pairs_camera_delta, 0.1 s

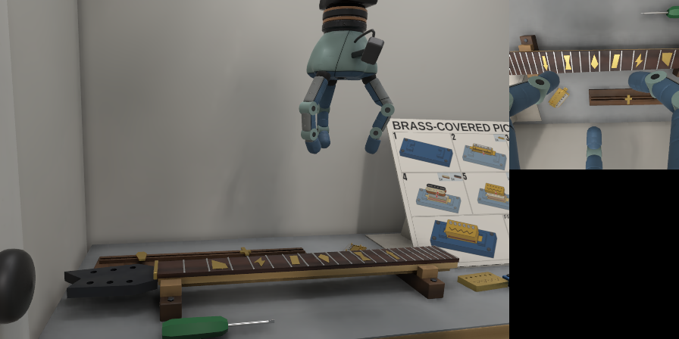R 118 -40 546, -3 99 16, -94 -8 33, 78, tips 0 -47 147, 40 24 146, -41 24 146. Base. Camera 1157, 3 -99 -16

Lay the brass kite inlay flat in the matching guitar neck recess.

done
